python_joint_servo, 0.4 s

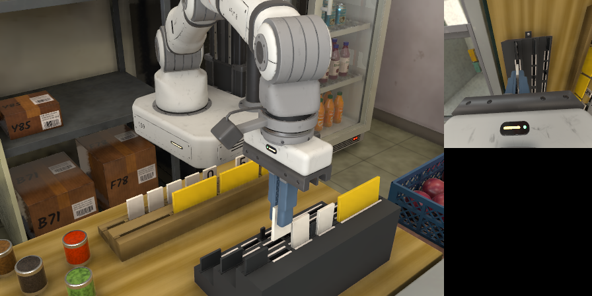R joints -62 54 41 0 84 69, 393 639 182, 0 0 -100, -11 -99 -1, 4. Torso joints 490. Base. Camera 787 950 558, -59 -64 -49, -73 68 -1
arm.servo_j([-1.090, 0.950, 0.714, -0.001, 1.472, 1.196])
arm.gripper.move(0.004)
torso.move(0.490)
base.move(0.000, 0.000, 0.000)

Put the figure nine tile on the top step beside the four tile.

arm.servo_j([-1.089, 0.953, 0.775, -0.001, 1.407, 1.194])
arm.gripper.move(0.000)
